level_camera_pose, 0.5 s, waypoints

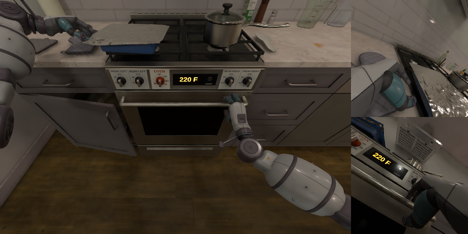R 263 483 502, 0 45 89, 0 -89 45, 46, tips 21 23 153, 34 89 155, 9 89 154. L -388 230 700, 88 46 -13, -13 -3 -99, 23, tips 21 -28 153, 22 -88 155, 9 -54 93. Base. Head 0 49. Camera 1214, 0 75 66, 100 0 0
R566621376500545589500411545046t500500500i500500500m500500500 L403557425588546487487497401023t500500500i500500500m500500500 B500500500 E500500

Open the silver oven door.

R566622379500546589500411546042t500504500i500501500
